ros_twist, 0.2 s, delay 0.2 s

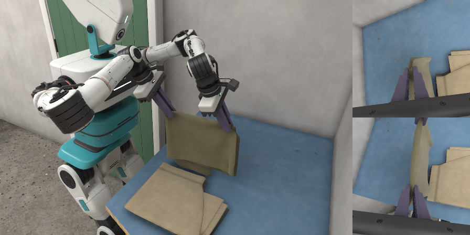R 355 24 1065, 37 38 -85, 8 -92 -37, 9. L 568 43 1063, 26 38 -88, 8 -92 -38, 11. Base. Camera 802 -699 1533, -44 75 -50, 86 51 1

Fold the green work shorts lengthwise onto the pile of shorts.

right_twist: {linear: {x: 0.000, y: 0.004, z: 0.001}, angular: {x: 0.00, y: 0.00, z: 0.00}}
right_gripper: {position: 0.007}
left_twist: {linear: {x: 0.002, y: 0.007, z: -0.002}, angular: {x: 0.00, y: 0.01, z: 0.04}}
left_gripper: {position: 0.008}
cmd_vel: {linear: {x: 0.000, y: 0.000}, angular: {z: -0.01}}
